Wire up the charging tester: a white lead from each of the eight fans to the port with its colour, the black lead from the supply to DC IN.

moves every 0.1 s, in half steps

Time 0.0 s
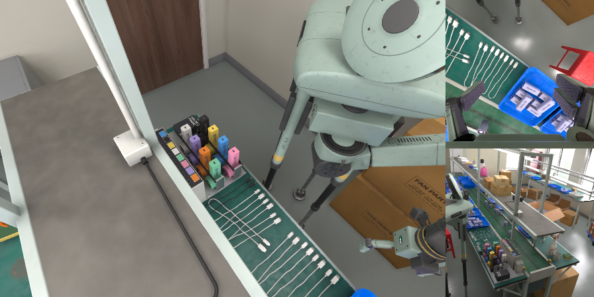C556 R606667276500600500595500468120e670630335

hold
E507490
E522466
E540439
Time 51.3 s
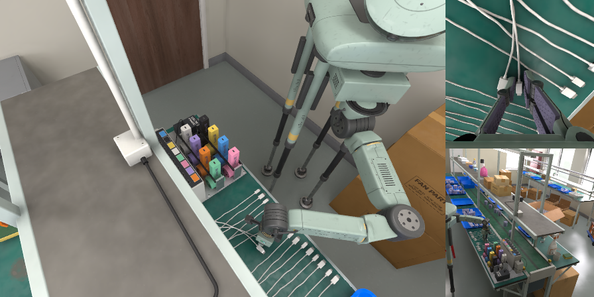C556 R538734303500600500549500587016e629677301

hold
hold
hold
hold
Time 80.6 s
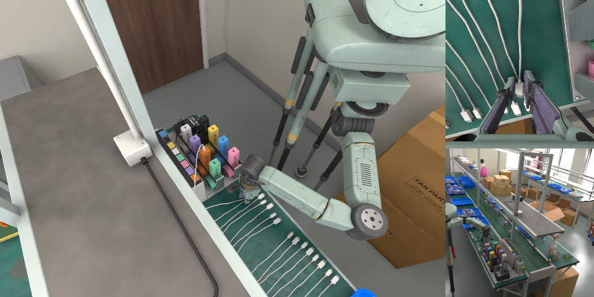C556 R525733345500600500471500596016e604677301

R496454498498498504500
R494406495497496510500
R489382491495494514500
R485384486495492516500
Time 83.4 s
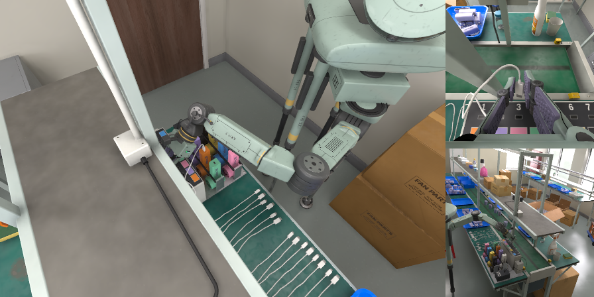C556 R448685351442570459442500581016e558648326

hold
hold
hold
hold
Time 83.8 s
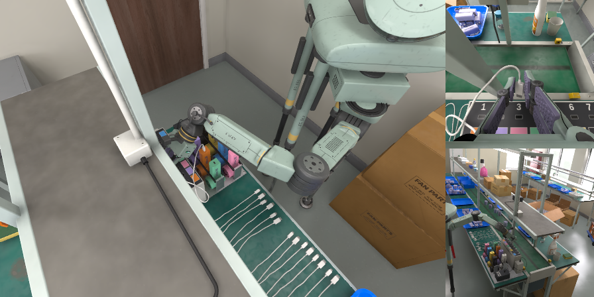C556 R448685351442571459442500581016e558648326

hold
hold
R500514500
R501524502
R506516505
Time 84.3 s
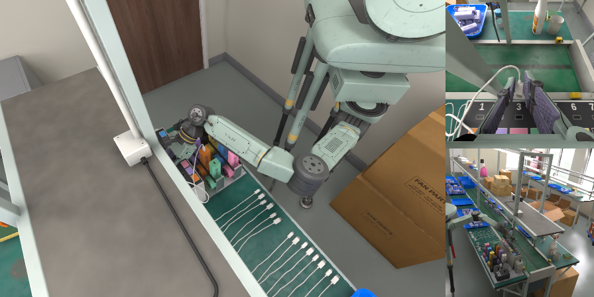C556 R448688351443571459442500581016e558649326

R510500507
R514490509
R515490511
R522488516
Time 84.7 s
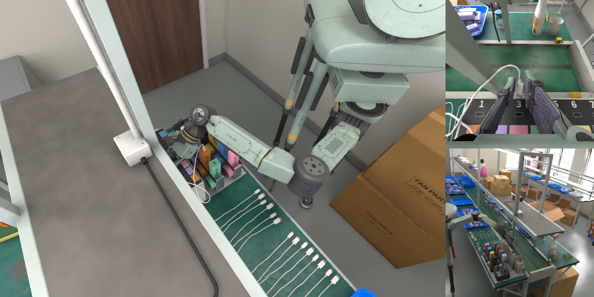C556 R450687352441569458441499581017e559649325

R525488517
R522486503
R524480492
R540476483
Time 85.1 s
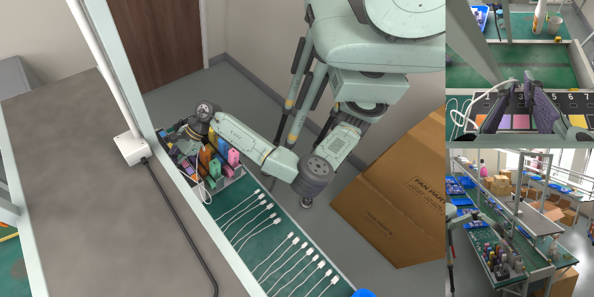C556 R454684353442570459442500581015e561647324

R548484475500500500500
R554496468
R555500467498498501500
R546502471
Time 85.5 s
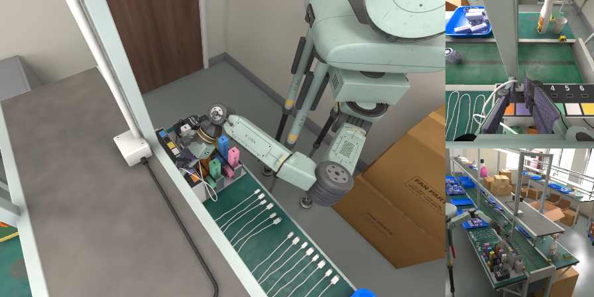C556 R465682347441570458442499581015e571646316

R533506478
R519506489
R508504497
hold
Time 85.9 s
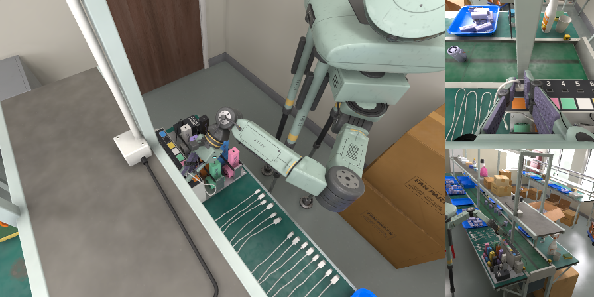C556 R470683345442569458441500581015e576646314

hold
hold
hold
hold
R499504498503500500500
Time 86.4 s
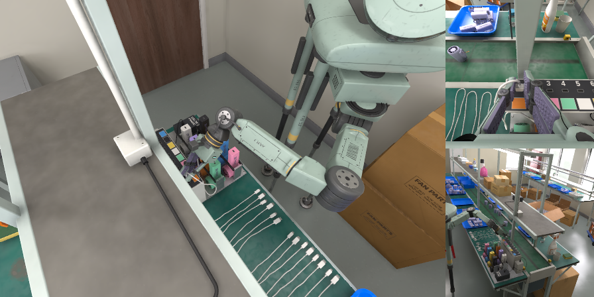C556 R470683345442570458441500581015e576646314

R499508496504500502500
R499510496504500502500
R500510497
R500510500
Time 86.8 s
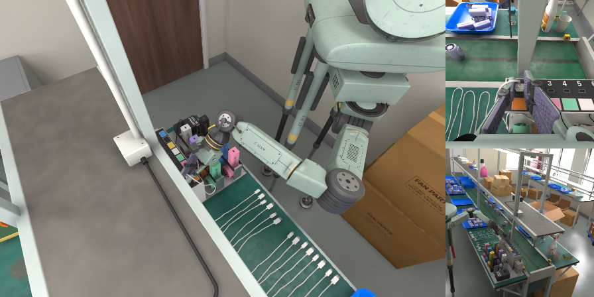C556 R470685344441570459441497581015e576648313

R499510498
hold
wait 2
R499514498
R499520498
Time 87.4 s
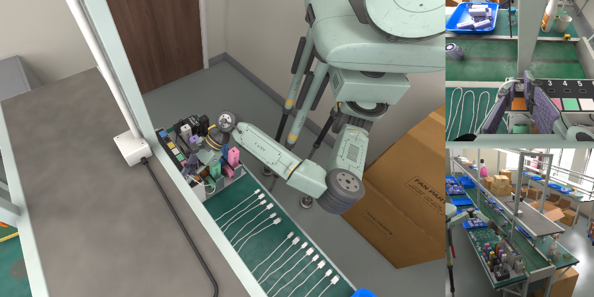C556 R470686344441570459441497581015e576648313

R499524498
R499528498
R499534498
R499538498
